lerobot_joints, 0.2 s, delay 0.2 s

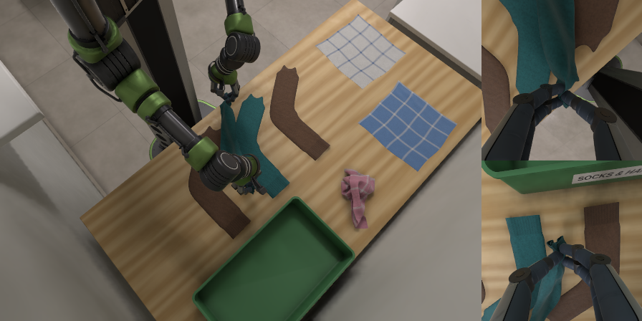R joints 12 -12 89 42 -70 81, 407 -221 873, 13 -4 -99, -31 -95 0, 0, tips 0 -7 145, 12 5 146, -12 7 147. L joints -50 -20 97 33 -85 64, 191 13 873, 13 -4 -99, -93 -36 -11, 0, tips 0 8 144, 12 -4 146, -12 -4 146. Torso joints 843. Base. Camera 497 -432 1750, -16 29 -94, 86 50 1
{"right_j1.pos": 11.9, "right_j2.pos": -12.3, "right_j3.pos": 88.9, "right_j4.pos": 42.0, "right_j5.pos": -69.8, "right_j6.pos": 80.6, "right_grip.pos": 0, "right_thumb_x.pos": 0.0, "right_thumb_y.pos": -6.9, "right_thumb_z.pos": 145.2, "right_index_x.pos": 11.5, "right_index_y.pos": 5.2, "right_index_z.pos": 146.4, "right_middle_x.pos": -11.5, "right_middle_y.pos": 6.9, "right_middle_z.pos": 146.6, "left_j1.pos": -49.7, "left_j2.pos": -20.5, "left_j3.pos": 96.6, "left_j4.pos": 33.4, "left_j5.pos": -85.3, "left_j6.pos": 63.5, "left_grip.pos": 0, "left_thumb_x.pos": 0.0, "left_thumb_y.pos": 7.8, "left_thumb_z.pos": 144.3, "left_index_x.pos": 11.5, "left_index_y.pos": -4.3, "left_index_z.pos": 146.0, "left_middle_x.pos": -11.5, "left_middle_y.pos": -3.7, "left_middle_z.pos": 145.9, "t1.pos": 843.2, "forward.pos": 0.0, "left.pos": 0.0, "turn_left.pos": 0.0}

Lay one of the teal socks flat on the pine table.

{"right_j1.pos": 7.8, "right_j2.pos": -6.5, "right_j3.pos": 79.6, "right_j4.pos": 42.8, "right_j5.pos": -66.9, "right_j6.pos": 83.3, "right_grip.pos": 0, "right_thumb_x.pos": 0.0, "right_thumb_y.pos": 18.6, "right_thumb_z.pos": 130.1, "right_index_x.pos": 11.5, "right_index_y.pos": -14.0, "right_index_z.pos": 136.1, "right_middle_x.pos": -11.5, "right_middle_y.pos": -13.5, "right_middle_z.pos": 135.9, "left_j1.pos": -41.1, "left_j2.pos": -17.4, "left_j3.pos": 90.0, "left_j4.pos": 32.4, "left_j5.pos": -89.2, "left_j6.pos": 55.8, "left_grip.pos": 0, "left_thumb_x.pos": 0.0, "left_thumb_y.pos": -15.4, "left_thumb_z.pos": 130.8, "left_index_x.pos": 11.5, "left_index_y.pos": 14.4, "left_index_z.pos": 136.3, "left_middle_x.pos": -11.5, "left_middle_y.pos": 15.1, "left_middle_z.pos": 135.8, "t1.pos": 843.2, "forward.pos": 0.0, "left.pos": 0.0, "turn_left.pos": 0.0}
